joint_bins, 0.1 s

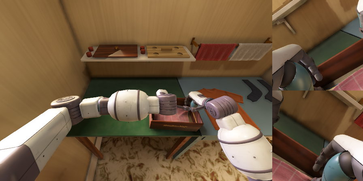R joints 17 37 2 128 23 -74 24, 601 -350 113, 17 -1 -98, 98 -5 17, 17, tips 22 40 153, 30 76 154, 6 77 154. L joints 80 16 -85 112 13 -95 85, 616 -164 114, 17 -1 -98, -98 4 -18, 17, tips 21 -39 153, 30 -76 154, 6 -77 154. Torso joints 494. Base. Head 0 46. Camera 188 0 682, 70 0 -72, 0 -100 0

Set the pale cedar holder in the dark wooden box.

137 130 127 128 135 117 129 49 128 126 128 128 130 128 128 130 128 129 130 134 129 137 124 125 37 128 128 128 128 128 128 128 128 128 128 128 128 128 128 128
